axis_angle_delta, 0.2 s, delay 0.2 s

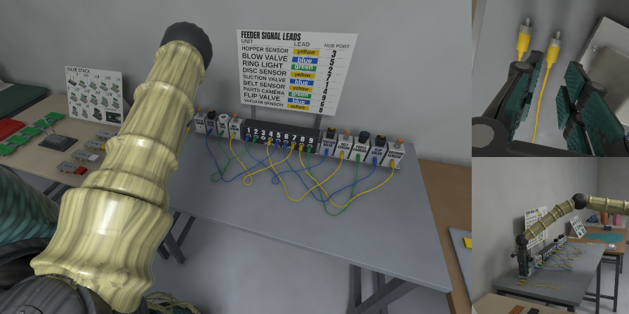R 864 205 77, 0 0 -100, 15 -99 0, 27. Base. Camera 114 -407 722, 64 30 -70, 37 -93 -7

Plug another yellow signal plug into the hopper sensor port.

position: 0.1 0.0 -5.6; rotation: -0.12 -0.11 0.99 0.8; gripper: 2.7
base: 0.0 0.0 0.0
